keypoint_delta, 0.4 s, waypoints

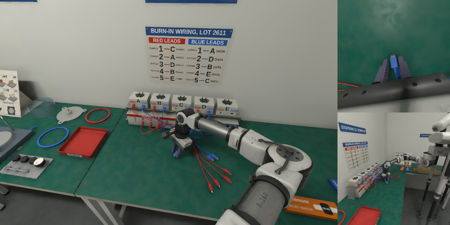R 38 634 466, -16 98 -11, -59 -1 81, 26. Base. Head 7 39. Camera 657, 0 63 78, 100 0 0

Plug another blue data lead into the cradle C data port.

R500500500485499521515500479
